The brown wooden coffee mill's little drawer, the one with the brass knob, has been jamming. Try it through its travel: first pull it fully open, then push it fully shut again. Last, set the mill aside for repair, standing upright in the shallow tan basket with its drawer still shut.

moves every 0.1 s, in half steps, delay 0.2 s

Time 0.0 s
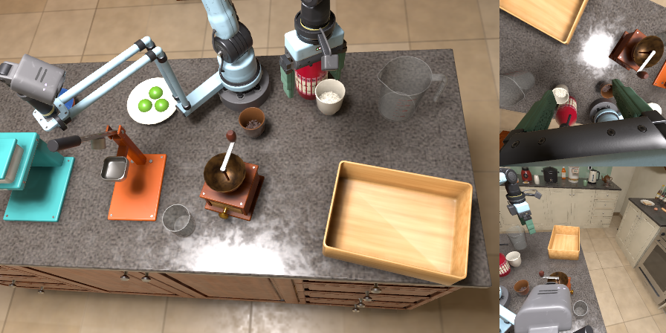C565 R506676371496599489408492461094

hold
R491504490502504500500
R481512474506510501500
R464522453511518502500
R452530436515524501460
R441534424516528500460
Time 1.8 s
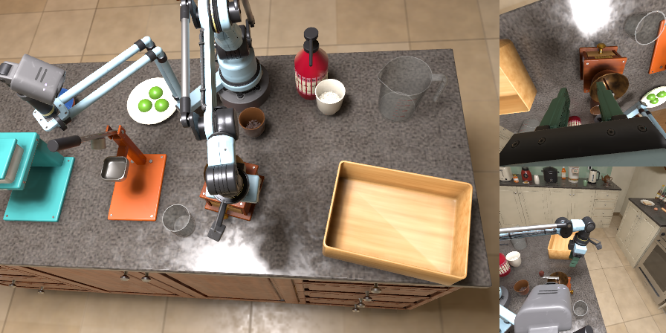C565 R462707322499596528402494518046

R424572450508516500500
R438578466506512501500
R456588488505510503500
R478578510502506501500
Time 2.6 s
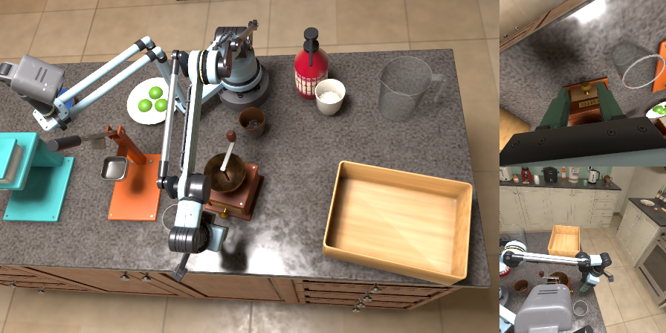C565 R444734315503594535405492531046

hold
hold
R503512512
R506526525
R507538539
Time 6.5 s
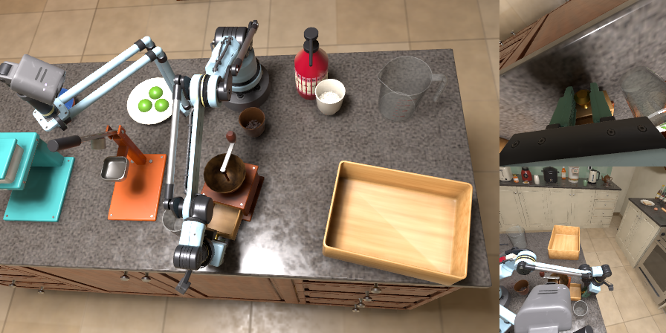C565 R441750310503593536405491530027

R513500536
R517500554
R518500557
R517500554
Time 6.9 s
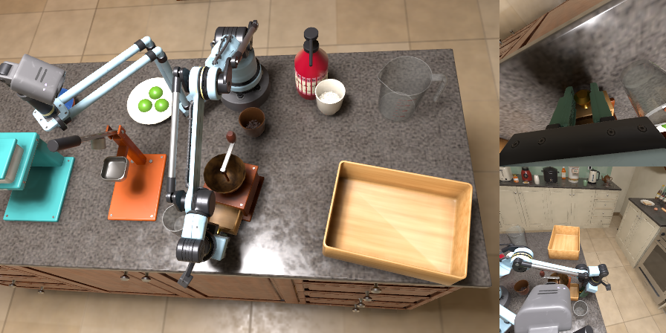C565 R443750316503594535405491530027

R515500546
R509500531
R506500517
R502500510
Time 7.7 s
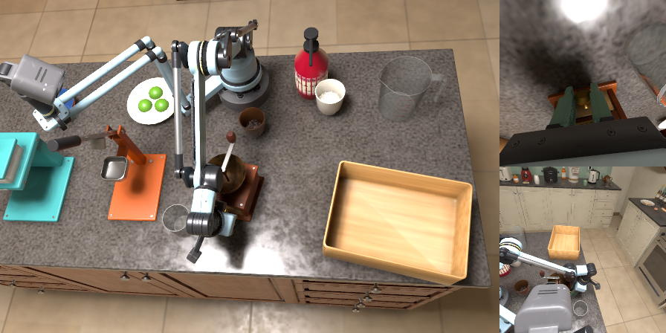C565 R446750327503594535405491530027

hold
hold
R500500500500500500500
hold
hold
hold
R500500500500500500519
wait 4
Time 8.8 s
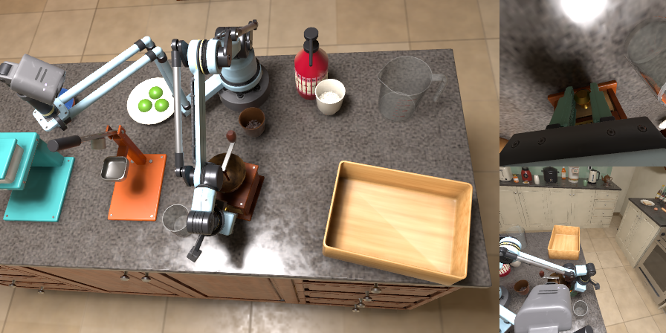C565 R447750327503594535405491531027

hold
R500492498
R500474490
R499454480500502502500
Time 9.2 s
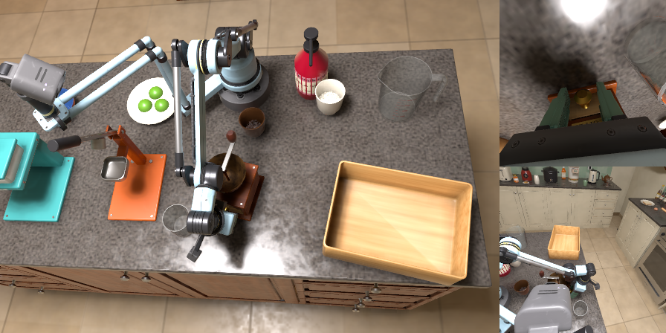C565 R447750327503594535405491531046

R501432471497504505500
R505418468494508510500
R513410468488514517500
R520410473483518525500
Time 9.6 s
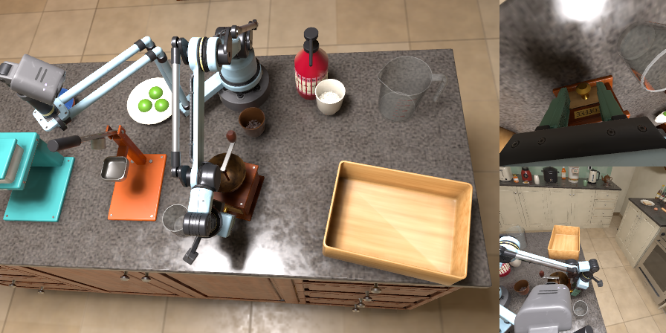C565 R447740323501594534406490533046

R521422483480522527500
R519438495480522527500
R520452506482522527500
R519462512482522527486
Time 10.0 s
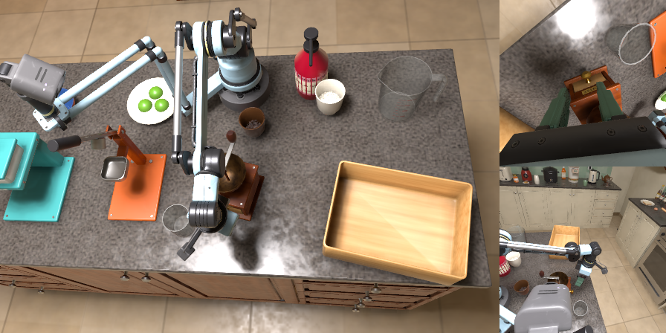C565 R450725319491596525412481544046

R518470516482522527500
R518474522480522527500
R518480524482522527500
R517482529482522527500
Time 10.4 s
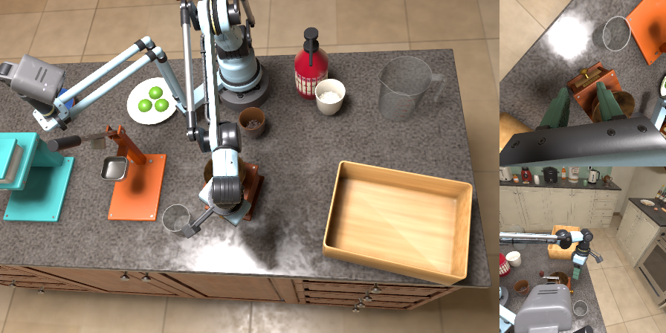C565 R453716320476596515425472560046

R517482529482522527500
R517482529482520527500
R515484527484520527500
R512488526487518522500
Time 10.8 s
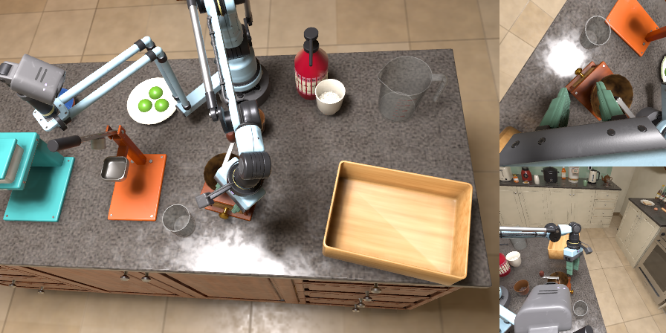C565 R457712326460591507441469574046

R507500519489512515500
R501508514494508510500
R498508509
hold
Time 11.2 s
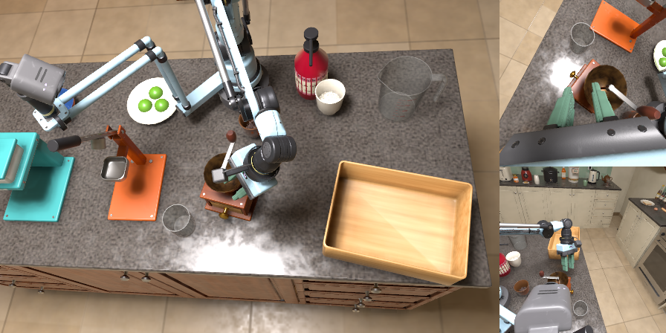C565 R459710331447584503456469584032

hold
R494520501
R487542507500498498500
R482558511
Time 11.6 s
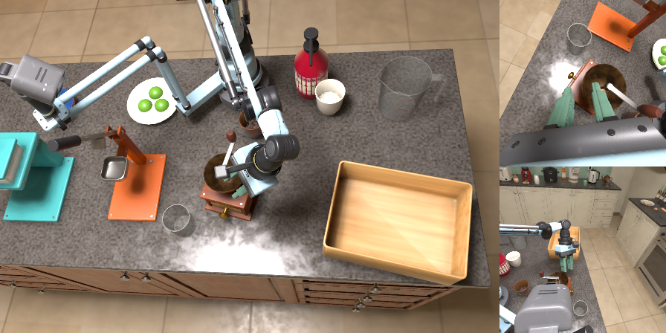C565 R459711332446584503457469585032

R480562513
R484554510
R487540507
R493522504
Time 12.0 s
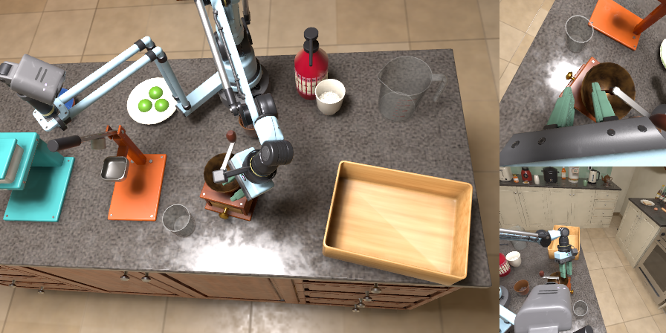C565 R456721334446584503456469585032

hold
hold
R500500500500500500468
hold
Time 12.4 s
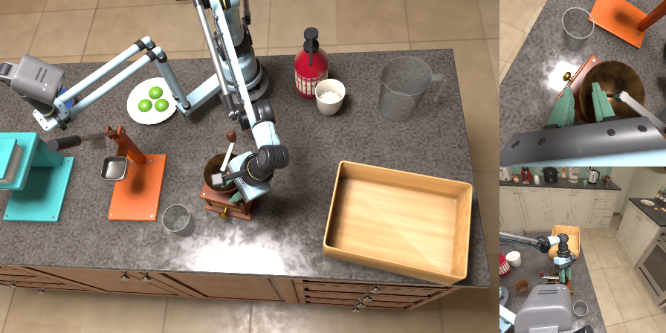C565 R454727335446584503456469585032

hold
hold
hold
hold
hold
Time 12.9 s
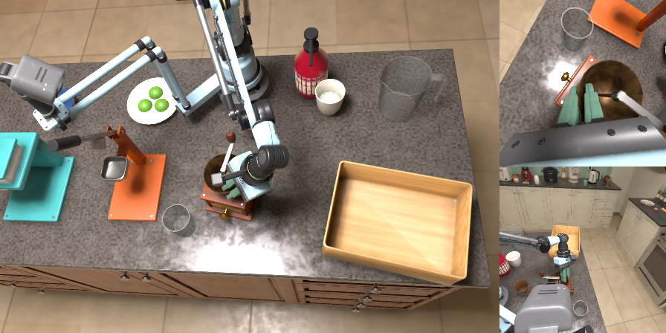C565 R454726335446584503457469585012

hold
R506480501
R512458505
R518430508500496500500
R527412510505492503500
R547404505505482503500
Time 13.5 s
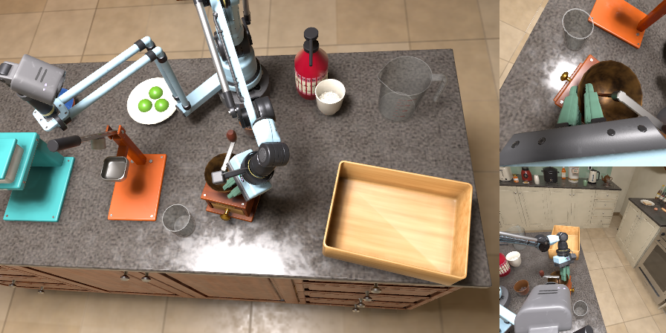C565 R456722335447585501456472585012

R563410497503472503500
R570432491503464503500
R571448487503462503500
R572456485503460503500
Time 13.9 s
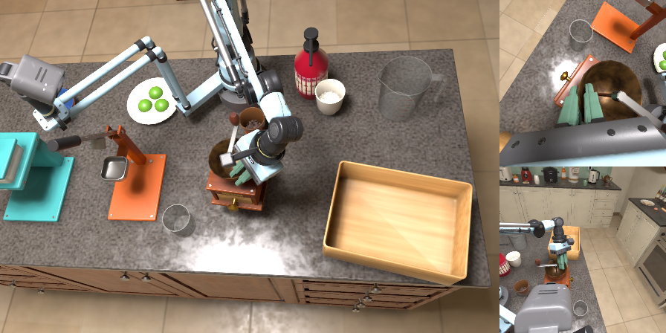C565 R466705336447585494444471578012

R574458484502460501500
R574460484502460501500
R575462486503462503500
R575464486501460504500
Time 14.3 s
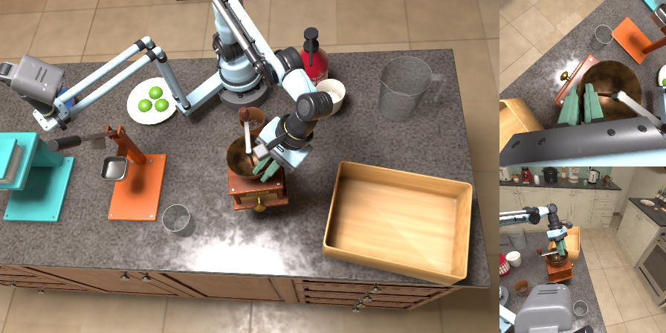C565 R480698333451585480425471559012

R577468486501460504500
R575472486501460504500
R577474486501460504500
R577478486501460504500
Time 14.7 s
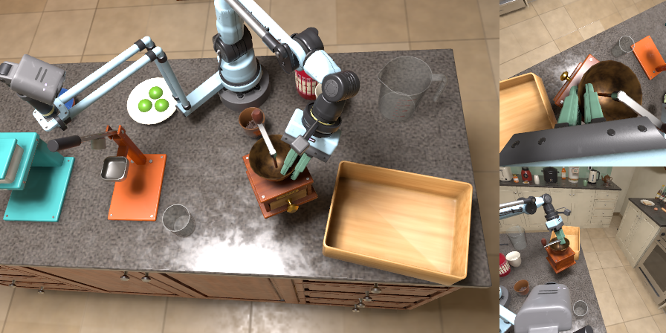C565 R494693330457585468413471540012

R577482486501462504500
R577486488501462504500
R575490488500460502500
R577494488499460504500
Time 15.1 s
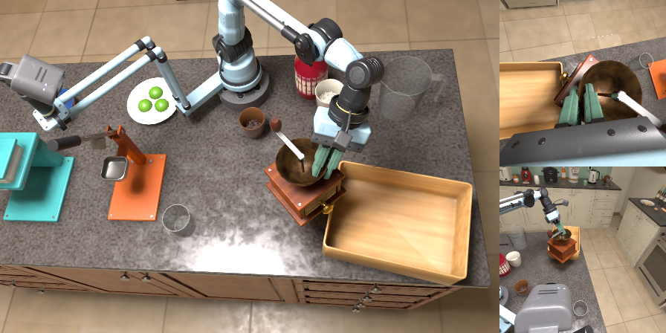C565 R509689327467585458405471514012

R577496488499460504500
R578498490499460504500
R578498490500460502500
R582500489499460504500
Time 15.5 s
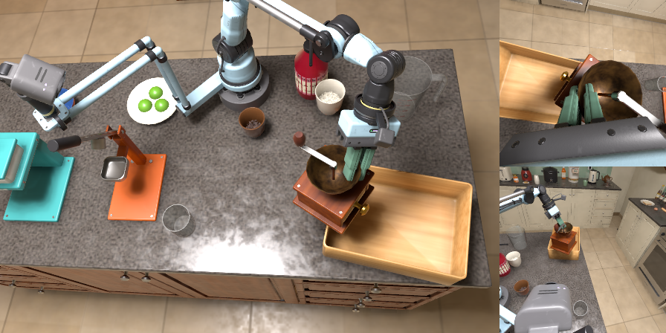C565 R525689324480584450405471488012

R587502487499462504500
R592506488497468505500
R594508490499478502500
R576506492499488502500
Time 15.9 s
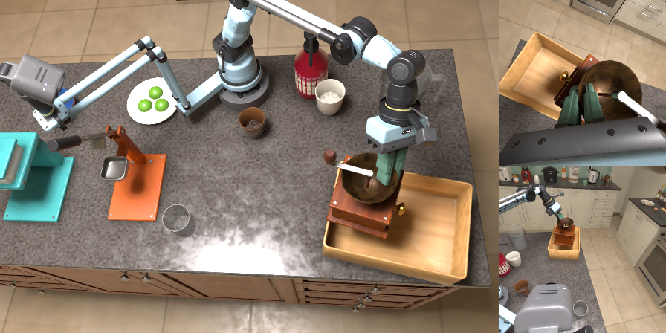C565 R541691322495585447412471462012

R552504496
R522500499497498503500
hold
hold
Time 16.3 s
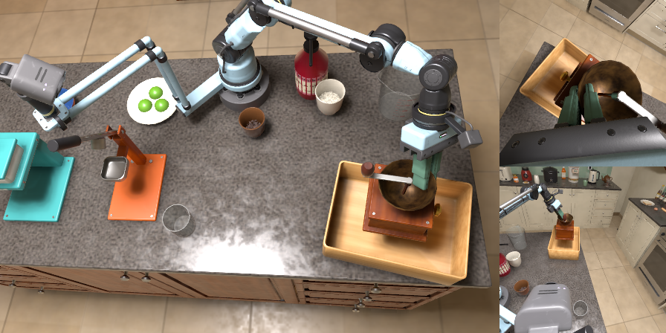C565 R558694320501585447417471453012

R498492500497500505500
hold
R500492502498500507500
R499492502
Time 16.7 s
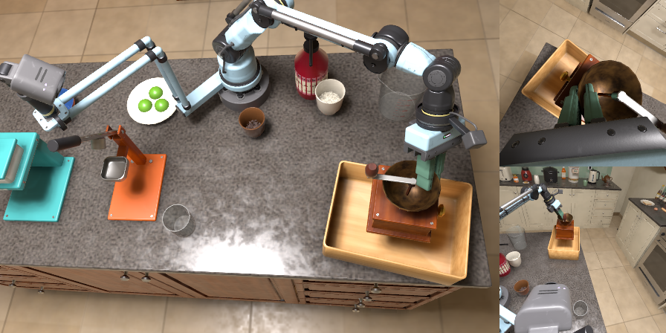C565 R558694320501584446417471452012

R499492502497500505500
hold
hold
R498512500497502505500
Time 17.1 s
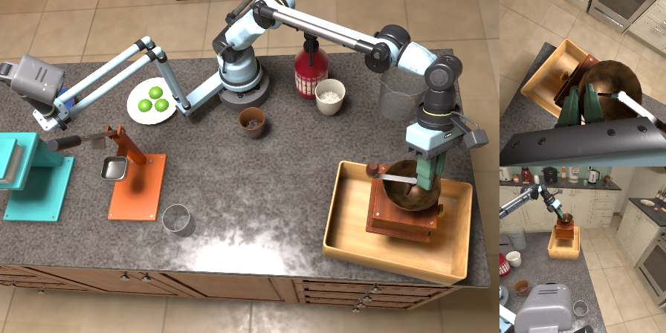C565 R558694320500584446417470452012

R498536500498504507500
R498564500499504506500
R498578500502504508500
R496586501501504506500
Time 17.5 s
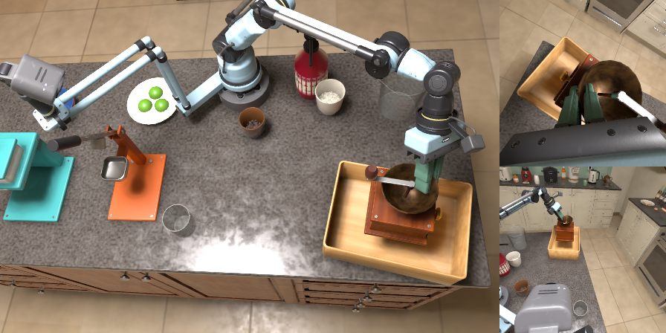C565 R558699320498584446417469454012

R497582503
R499566502
R500546502
R500526502
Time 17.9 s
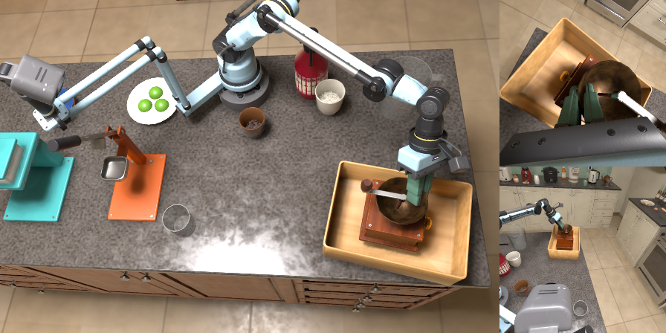C565 R557718320497585447416469455012

R499512502
R499506502
R499504502
R500500500
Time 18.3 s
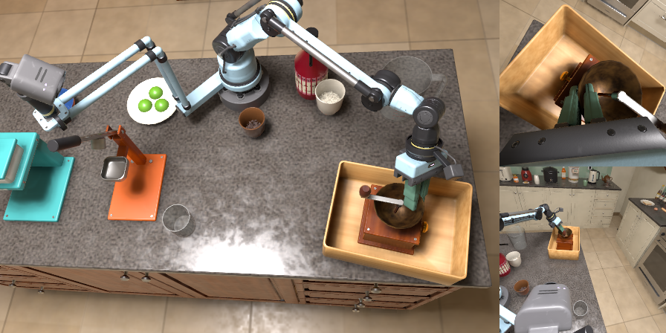C565 R558724320497585447416469455012

R500498500
hold
hold
R500492502499500504500
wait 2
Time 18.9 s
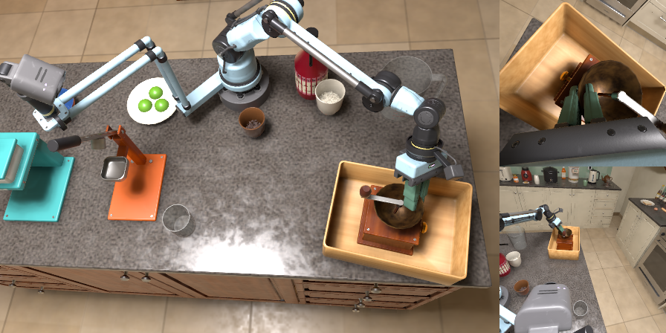C565 R558725320496585447417468455012

hold
R500500498500500500520
hold
hold
R498500500
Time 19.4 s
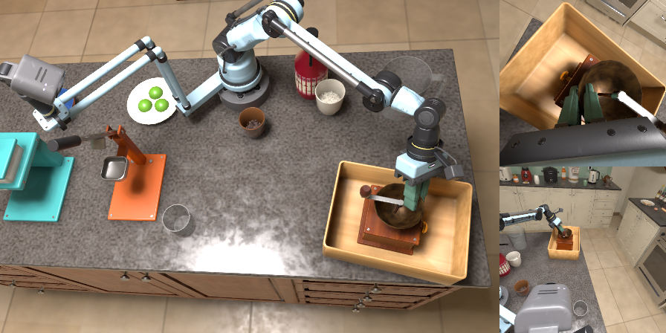C565 R558725320496585447416468455012

hold
hold
hold
R503488503
R506472509
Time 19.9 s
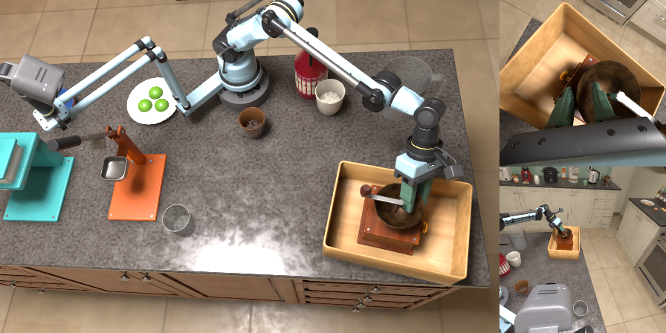C565 R558725320495585447417468455032

R510450516
R511436522
R500428533
R482428543
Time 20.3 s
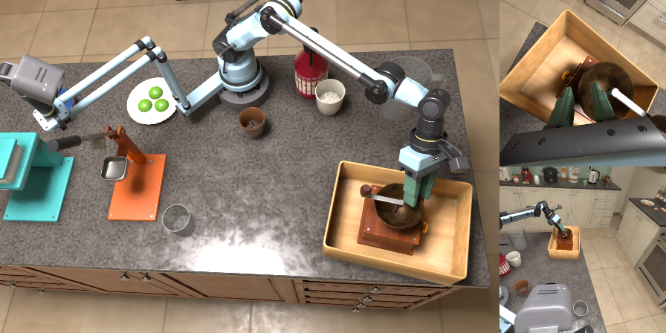C565 R559718322495585447417468455032

R463432550
R453438552
R457450545
R467464535
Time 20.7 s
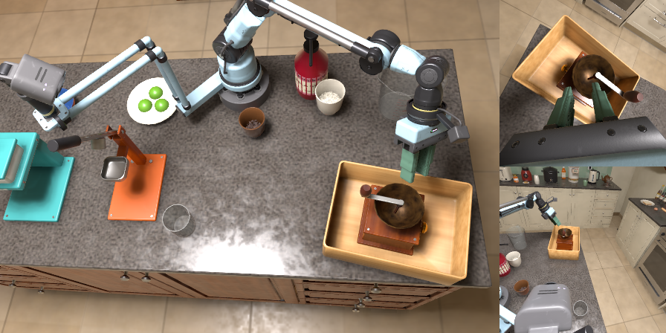C565 R554704331496585447417468455032

R482480519502500500500
R492492508
R498498500500500500500
hold
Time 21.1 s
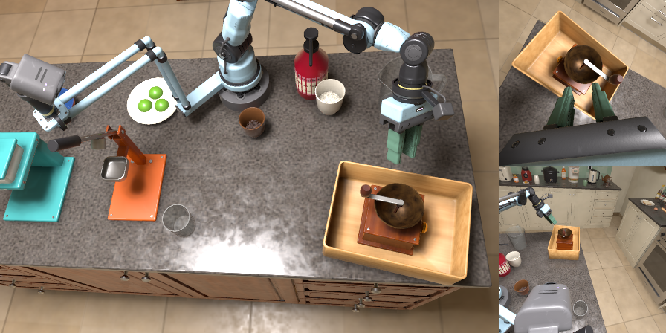C565 R549697337496585447417468455032

hold
hold
hold
hold
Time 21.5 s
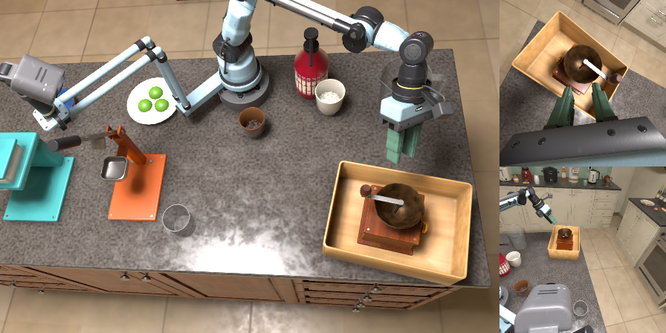C565 R549697337496585447417468455032

hold
hold
hold
hold
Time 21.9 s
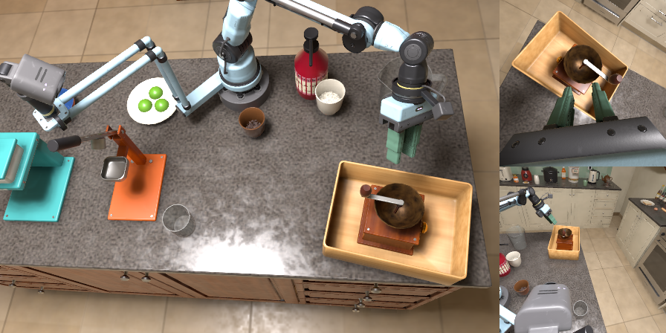C565 R549697337496585447417468455032

hold
hold
hold
hold
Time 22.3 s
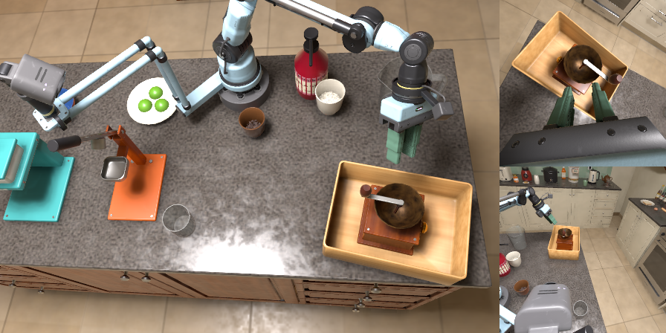C565 R549697337496585447417468455032

done
